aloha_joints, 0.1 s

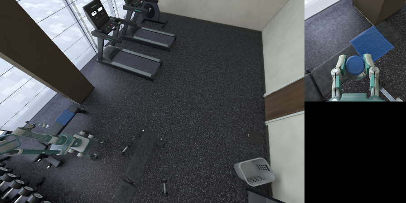R joints 0 22 120 -96 30 -55, 560 -101 945, 58 -49 -65, -64 -77 1, 30. Base. Camera -1491 -311 2624, 16 -42 -89, -95 -32 -2
[0.006, 0.380, 2.088, -1.680, 0.515, -0.955, 0.43, 0.000, 0.000, 0.000]

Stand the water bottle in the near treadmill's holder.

[0.068, 0.284, 2.083, -1.495, 0.520, -1.161, 0.29, 0.000, 0.000, 0.000]
